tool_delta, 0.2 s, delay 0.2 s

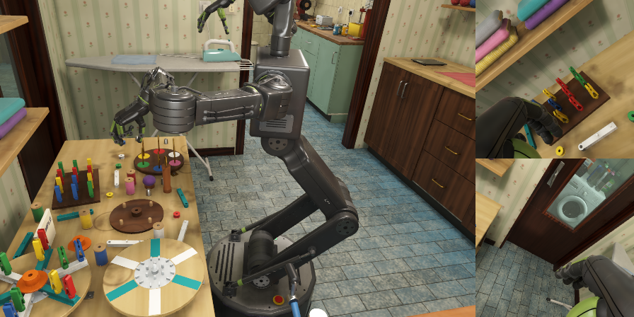R -92 231 1548, 0 100 0, -100 0 6, 96, tips 15 -12 123, 21 106 124, 4 106 125, -13 107 122, -28 104 102. L -320 493 978, 0 100 0, 96 0 29, 41, tips 15 -19 124, 23 -75 125, 6 -75 126, -10 -40 66, -21 -39 59. Base. Camera 1437, 3 49 87, 100 -5 0

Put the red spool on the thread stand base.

R500500500500500500500 L485495559500500487499t500500500i500501500m500500500r500500500l500500499 B500500500
